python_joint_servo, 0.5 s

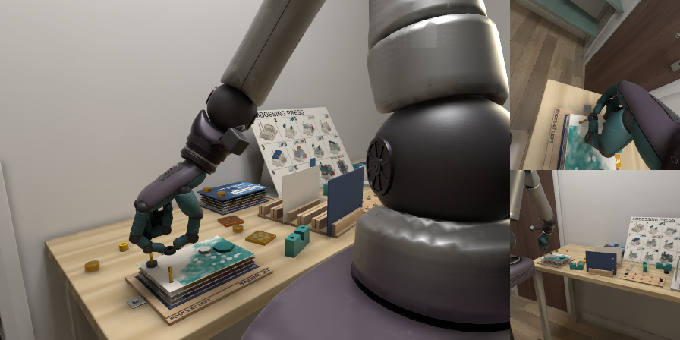R joints 41 22 40 128 45 30 -110, 395 82 80, 0 0 -100, 40 92 0, 4, tips 18 32 107, 19 59 108, 6 44 68, -10 41 60, -22 40 55. Torso joints 627. Base. Camera -23 296 298, 71 -67 -21, -69 -72 -3
arm.servo_j([0.712, 0.387, 0.690, 2.230, 0.793, 0.527, -1.928])
arm.gripper.move(0.004)
arm.move_thumb(0.018, 0.032, 0.107)
arm.move_index(0.019, 0.059, 0.108)
arm.move_middle(0.006, 0.044, 0.068)
arm.move_ring(-0.010, 0.041, 0.060)
arm.move_little(-0.022, 0.040, 0.055)
torso.move(0.627)
base.move(0.000, 0.000, 0.000)

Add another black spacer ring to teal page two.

arm.servo_j([0.704, 0.466, 0.691, 2.232, 0.799, 0.455, -1.972])
arm.gripper.move(0.002)
arm.move_thumb(0.017, 0.033, 0.106)
arm.move_index(0.018, 0.057, 0.107)
arm.move_middle(0.006, 0.044, 0.069)
arm.move_ring(-0.010, 0.040, 0.061)
arm.move_little(-0.021, 0.040, 0.055)
